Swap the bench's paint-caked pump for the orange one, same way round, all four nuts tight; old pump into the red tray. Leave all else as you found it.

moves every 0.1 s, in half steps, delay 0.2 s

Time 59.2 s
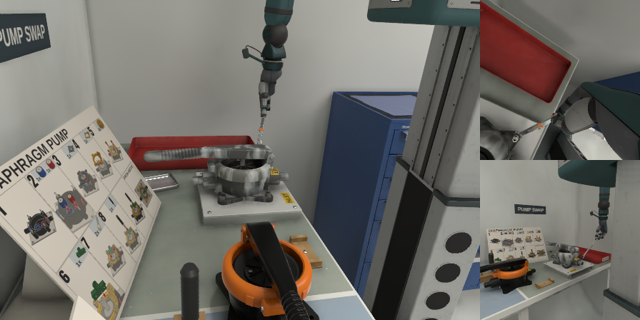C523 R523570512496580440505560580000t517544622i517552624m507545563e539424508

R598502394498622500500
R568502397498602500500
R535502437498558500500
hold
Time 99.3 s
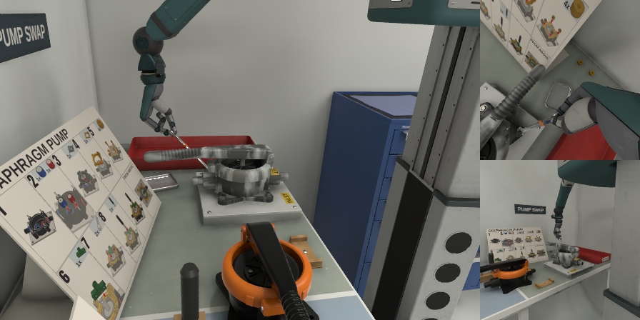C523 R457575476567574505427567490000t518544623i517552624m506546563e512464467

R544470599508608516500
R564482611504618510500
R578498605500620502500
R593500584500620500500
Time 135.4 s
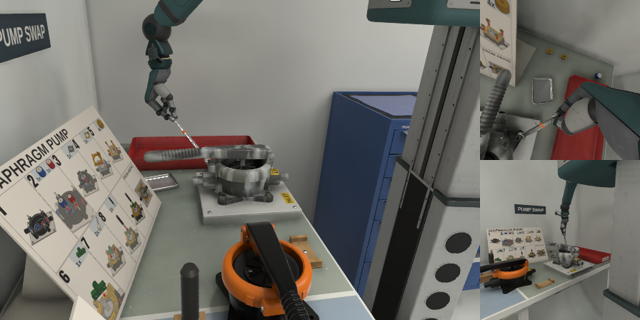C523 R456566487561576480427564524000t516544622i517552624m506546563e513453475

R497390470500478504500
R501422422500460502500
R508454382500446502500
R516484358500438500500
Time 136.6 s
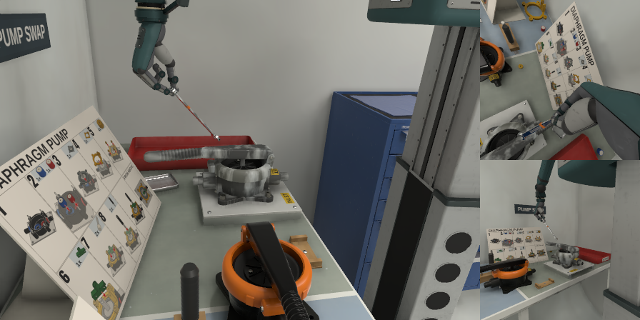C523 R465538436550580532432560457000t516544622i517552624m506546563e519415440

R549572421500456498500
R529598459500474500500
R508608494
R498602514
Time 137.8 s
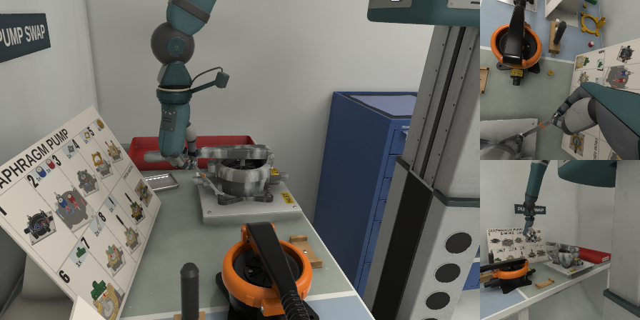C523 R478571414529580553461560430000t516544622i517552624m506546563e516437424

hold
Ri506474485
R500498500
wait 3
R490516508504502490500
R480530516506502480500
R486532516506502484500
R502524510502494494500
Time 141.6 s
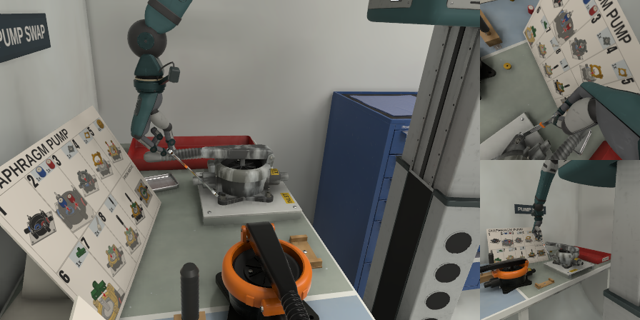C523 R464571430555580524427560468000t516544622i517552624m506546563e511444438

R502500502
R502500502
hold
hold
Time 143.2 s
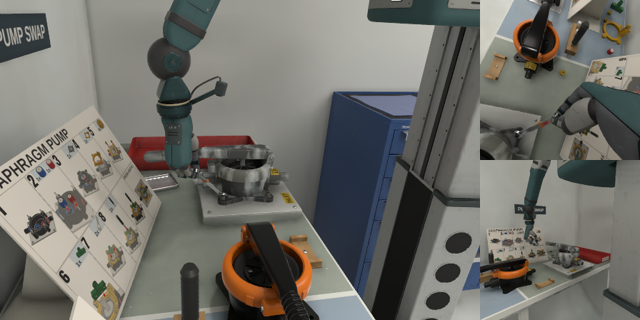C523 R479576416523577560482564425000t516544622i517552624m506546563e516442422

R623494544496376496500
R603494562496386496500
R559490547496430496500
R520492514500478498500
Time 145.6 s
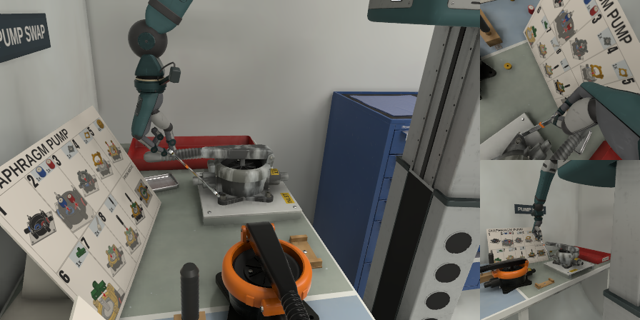C523 R464571430555580524427560468000t516544622i517552624m506546563e511444438

hold
hold
hold
R492520510502502488500
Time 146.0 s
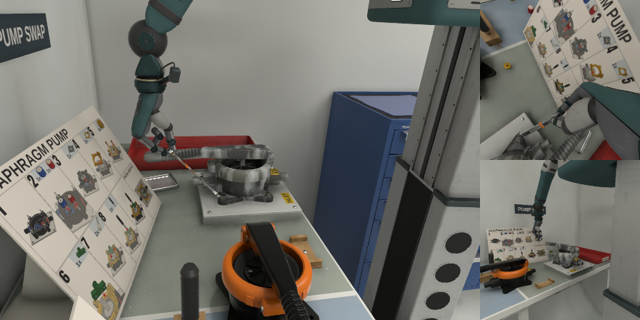C523 R464571430555580524427560469000t516544622i517552624m506546563e511444439

R488536518504504480500
R496536518502502484500
R508522504500492494500
R527510462496452500500
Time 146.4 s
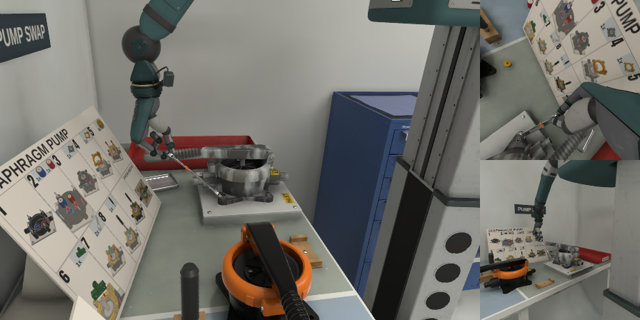C523 R463574432561575524431566470000t516544622i517552624m506546563e511453440

R557500419494406504500
R584496407492382506500
R603492422492378506500
R617494442494376504500
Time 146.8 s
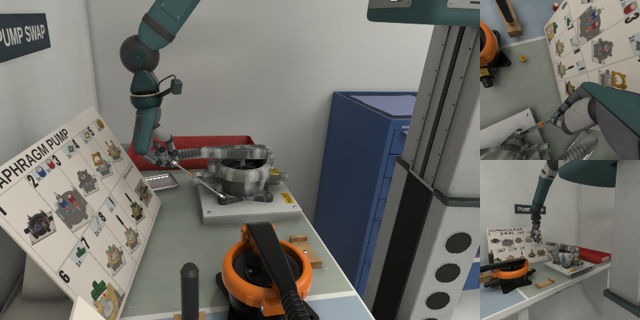C523 R467577426552575541445566448000t516544622i517552624m506546563e512452434

R625494466494376502500
R632498490496376500500
R632500514498376498500
R629500544498376498500
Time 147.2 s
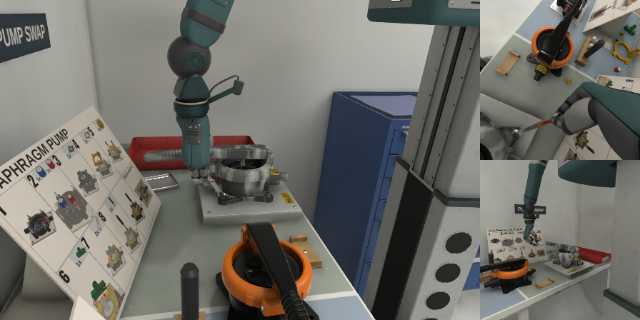C523 R488575413501579561504561421000t516544622i517552624m506546563e518436419

R609496564498384496500
R565496549498428498500
R522496516500476500500
R508488492500500500500
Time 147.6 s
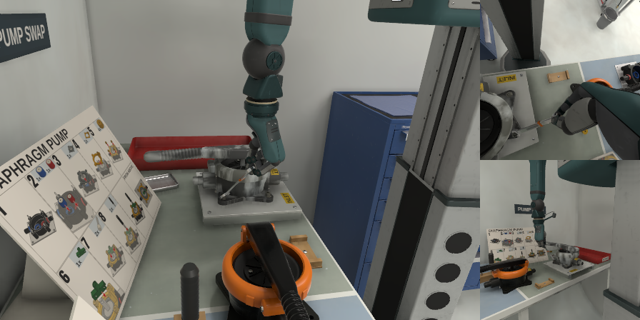C523 R511574419456581539564559450000t516544622i517552624m506546563e522427414

R508480480502510500500
R479482460500548504500
R435490445498592506500
R397496446498614504500
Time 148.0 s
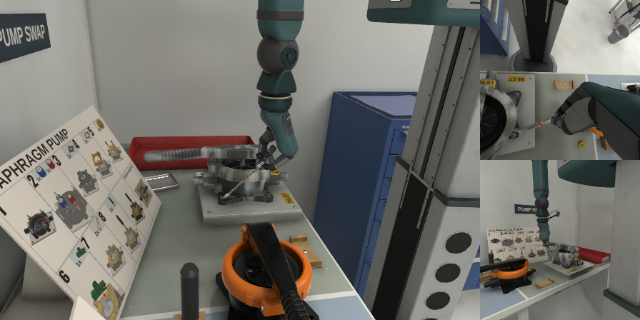C523 R515572419453581536567559455000t517544622i517552624m506546563e524425414

R375500462500620502500
R368500488500620502500
R366500518500620502500
R371500546500620502500
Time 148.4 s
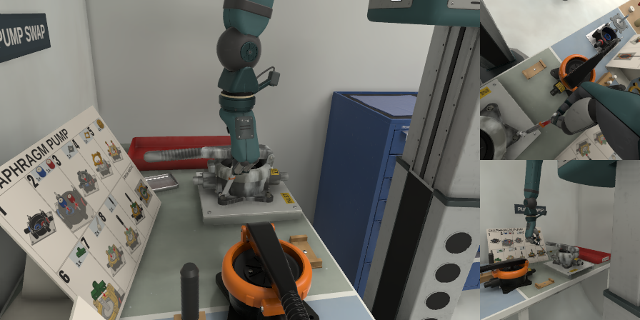C523 R498571410487580559518560422000t517544622i517552624m506546563e522429414

R379500572500620502500
R396500596500620502500
R420500609500612502500
R457500577500572502500
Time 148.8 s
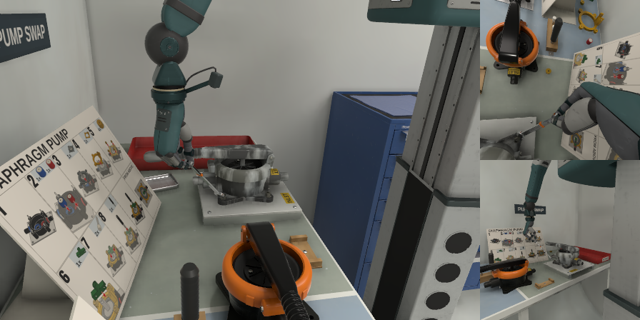C523 R473571417537579549453561436000t517544622i517552624m506546563e514440427

R487500530
hold
hold
hold
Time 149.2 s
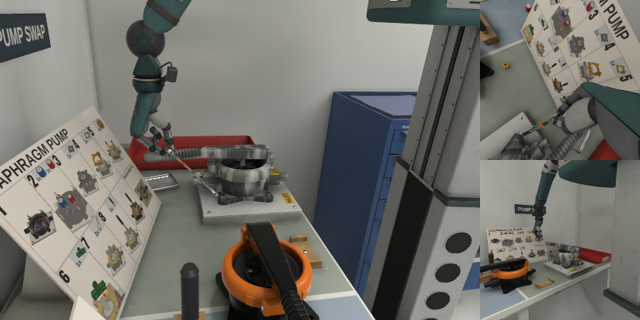C523 R463571432556579523427561469000t517544622i517552624m506546563e511445439

R500500504500500500500
R498508504502502494500
R496524510502504484500
R500530514502504482500
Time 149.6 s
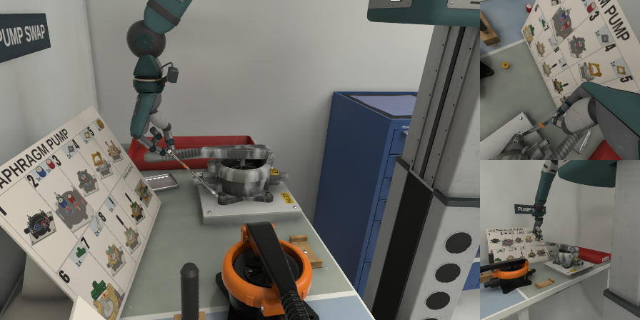C523 R463571431556580524427560469000t517544622i517552624m506546563e511445439

R508526514
R518514484498476498500
R537504439494428500500
R564498409492390502500
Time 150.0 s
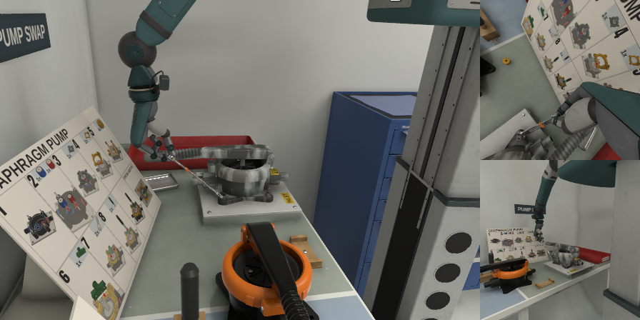C523 R463575433563574523432567471000t517544622i517552624m506546563e511455441

R588496410492378504500
R607492430492376506500
R619492452492376504500
R628494476494376502500
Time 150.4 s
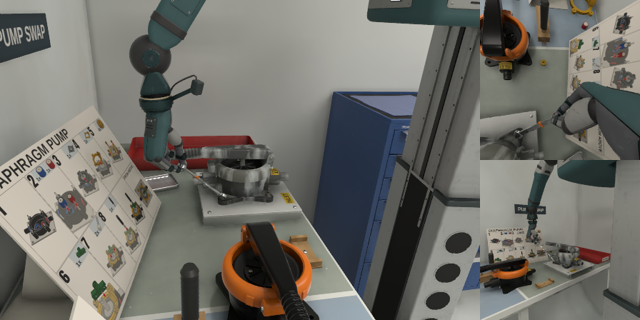C523 R473576420536577553463564433000t516544622i517552624m506546563e513447428

R632498498496376500500
R628498524498376498500
R619496552498376496500
R589496554498404498500
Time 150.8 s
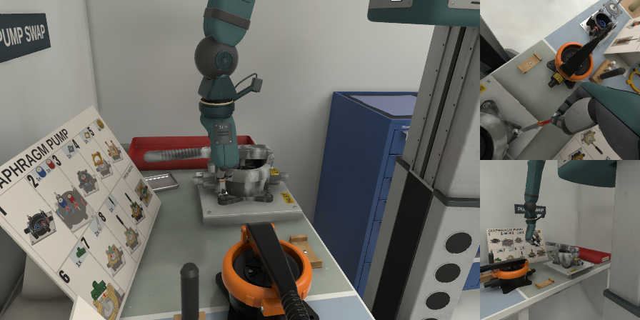C523 R497575414482580558528560426000t516544622i517552624m506546563e520432416

R542496527
R512490502
R512480490
R498478474500526502500
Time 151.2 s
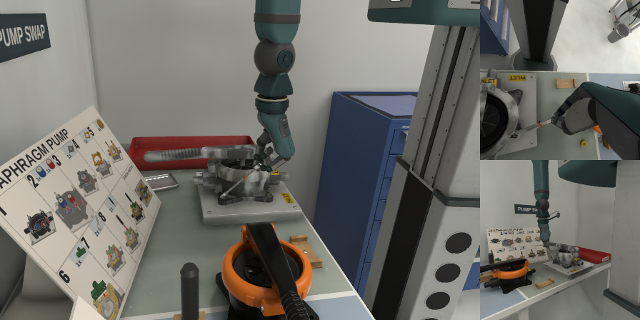C523 R513574421452581535568559456000t516544622i517552624m506546563e522427415

R457486451498572506500
R413494442498608506500
R385500452500620504500
R374500478500620502500
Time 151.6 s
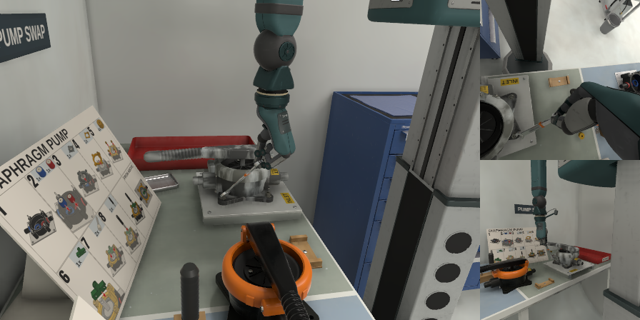C523 R511570416460580544556560442000t517544622i517552624m506546563e524424413

R368500506500620500500
R371498532500620502500
R379500556500618502500
R387500584500620502500
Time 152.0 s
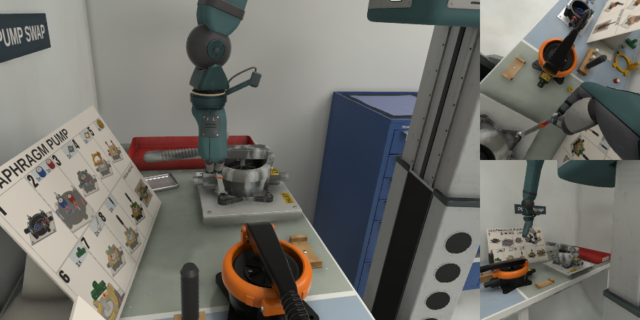C523 R491571410501580560500560420000t517544622i517552624m506546563e519432418

R406500608500620502500
R440500597500594502500
R475500552500548502500
hold
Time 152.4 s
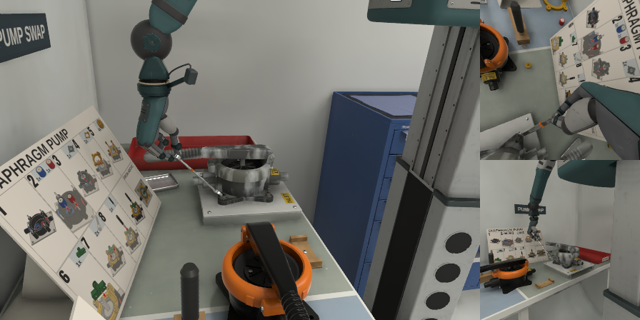C523 R468570423547579539440561449000t517544622i517552624m506546563e512443435

hold
hold
R500500502
R500504504500500498500
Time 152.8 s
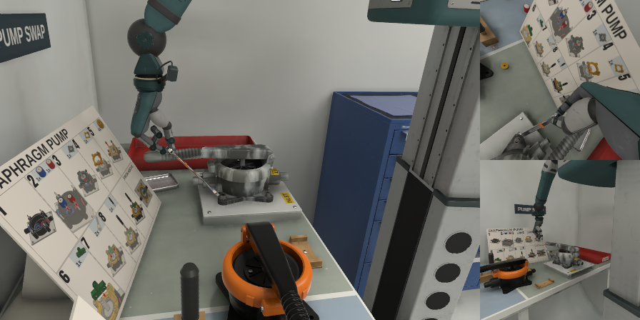C523 R463570431556580522426560471000t517544622i517552624m506546563e511444439

R498518504502498490500
R494534508502498480500
R500534510502498484500
R510524502500492494500
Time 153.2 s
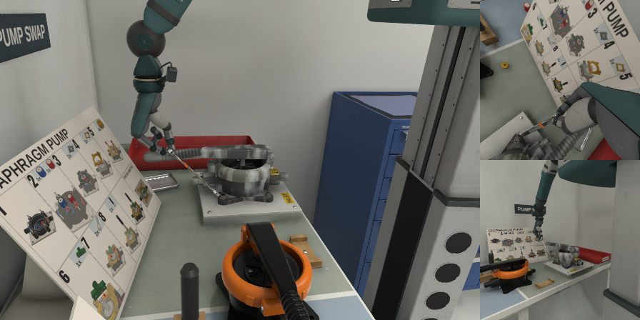C523 R463572432558578523428562470000t517544622i517552624m506546563e511447440

R527508462496452500500
R553500421494406502500
R578496407492382504500
R599492420492376506500
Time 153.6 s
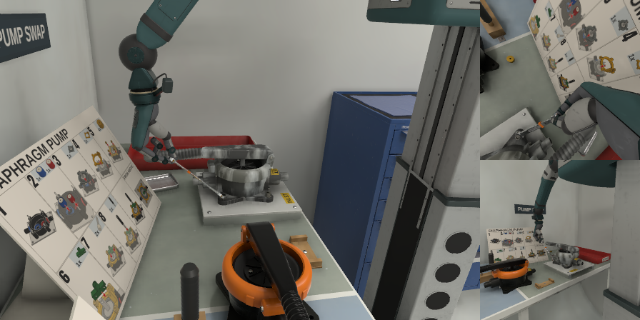C523 R464577433562574527434567467000t516544622i517552624m506546563e511455438

R615492442492376506500
R625494464494376504500
R632496486496376500500
R632498512498376498500
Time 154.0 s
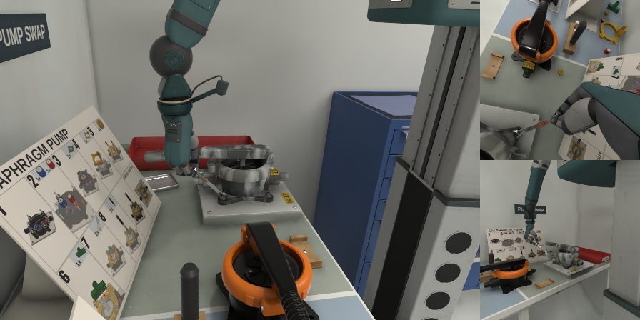C523 R481575415515578560487562423000t516544622i517552624m506546563e516440422

R627498540498376498500
R607496560498386498500t502525487i506473485
R565494547498428498500
R520492514500476498500
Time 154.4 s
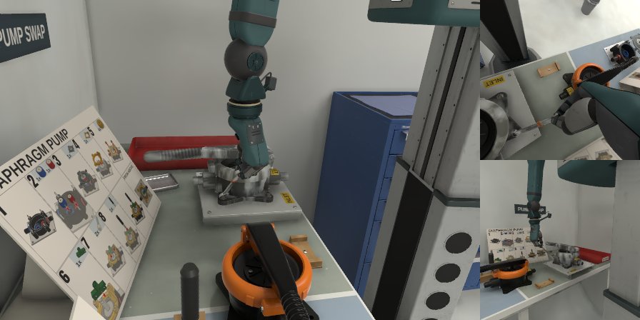C523 R503575415469580552545560434000t516544622i517552624m506546563e522429414

R508486492
R508478482500510500500
R477482460500550504500
R437490443498592508500
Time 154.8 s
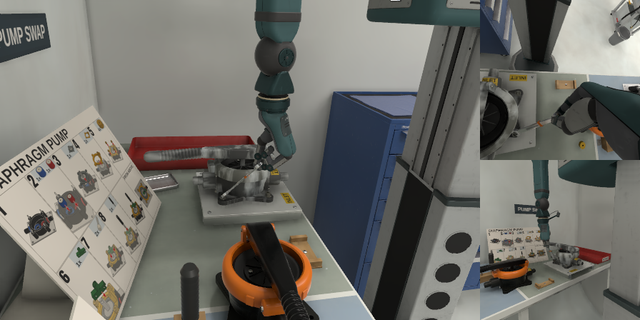C523 R513574421452581534569559458000t516544622i517552624m506546563e523426415

R399498446498616506500
R375502464500620502500
R366500490500620500500
R368498518500620502500
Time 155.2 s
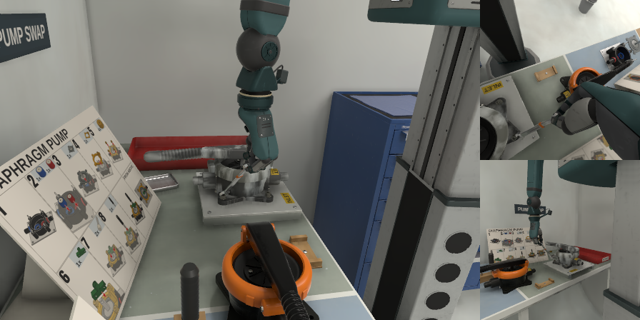C523 R504571412474580554535560428000t516544622i517552624m506546563e524426413

R371498544500620502500
R381500570500618502500
R398500596500618502500
R422500609500612502500
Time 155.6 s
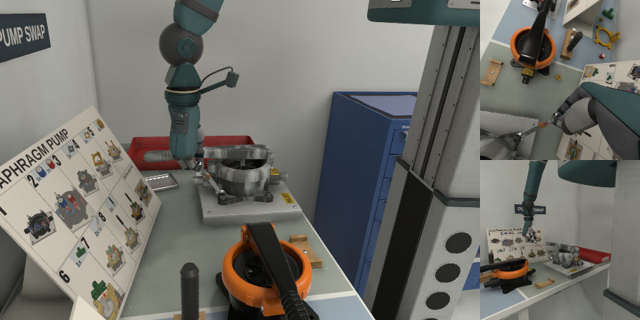C523 R478571414525579555468561427000t516544622i517552624m506546563e516437423

R457500577500572502500
R487500532500528502500
hold
hold
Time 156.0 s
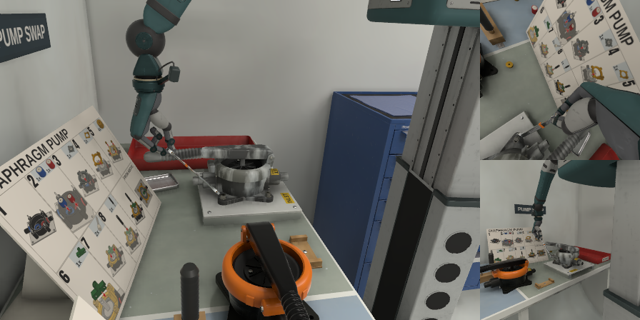C523 R463571431556579524427561468000t516544622i517552624m506546563e511445439

hold
hold
R496518502502500490500
R494536506504502480500
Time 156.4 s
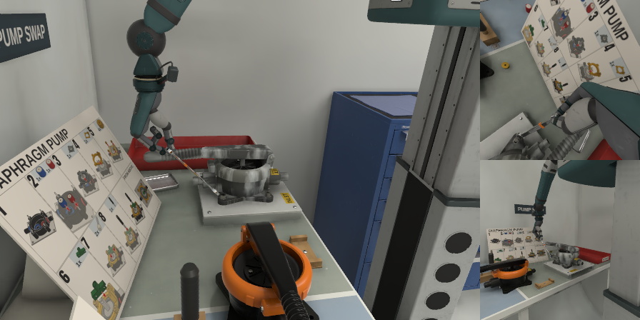C523 R463571431556580523427560469000t516544622i517552624m506546563e511445439

R500536510502502484500
R510524502500492494500
R529510461496450500500
R551502421494406500500
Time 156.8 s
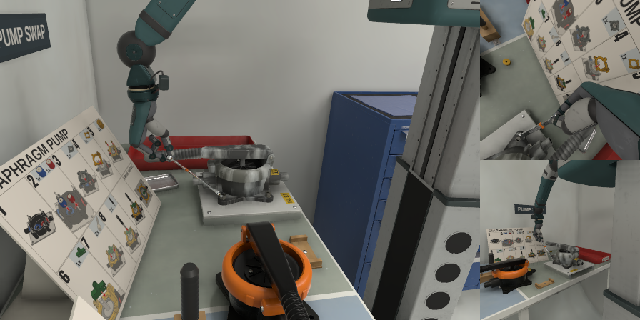C523 R463576433563574524432567470000t516544622i517552624m506546563e511455440

R578498407492382502500
R597492418492376506500
R613490440492376506500
R623490464494376504500
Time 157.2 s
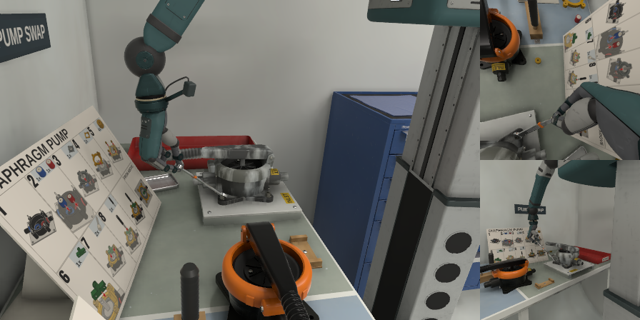C523 R471577421542576550458565437000t516544622i517552624m506546563e513450429

R630492488494376502500
R632496514496376500500
R627496540498376498500
R609496560498386498500
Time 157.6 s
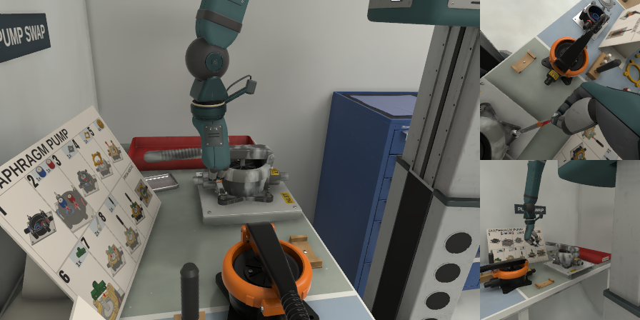C523 R491575413494579561514561422000t516544622i517552624m506546563e520434416

R563494543498430498500
R522492516
R508484494
R508478482500510500500
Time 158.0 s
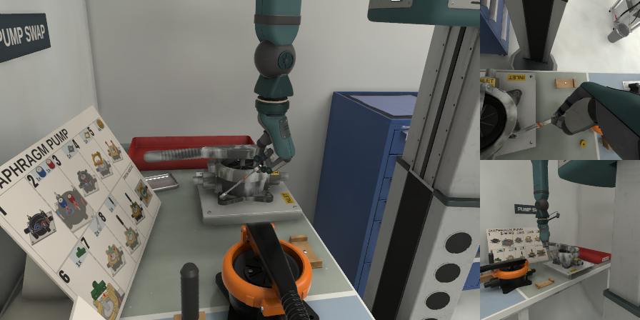C523 R514575421452581534569559457000t516544622i517552624m506546563e522427415

R479484458500550504500
R437492443498594508500
R399498446498616506500
R375500462500620502500
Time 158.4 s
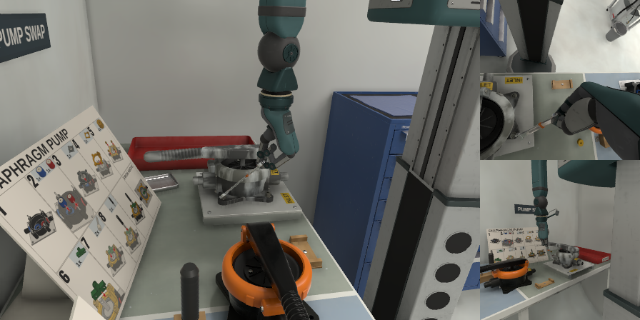C523 R513571417456580540562559449000t516544622i517552624m506546563e524424413

R366500488500620500500
R366498516500620502500
R371498544500620502500
R379500572500620502500
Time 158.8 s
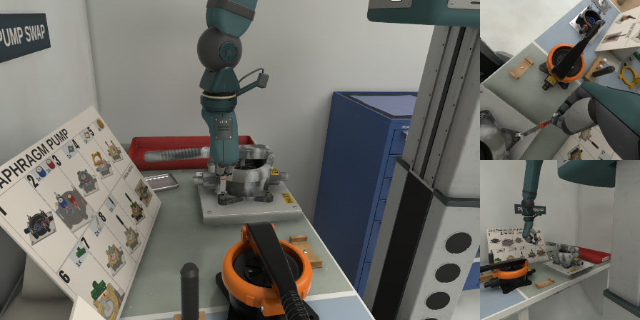C523 R495571409493580560511560421000t516544622i517552624m506546563e520431416

R394500598500620502500
R418500609500612502500
R455500577500572502500
R487500530500528502500
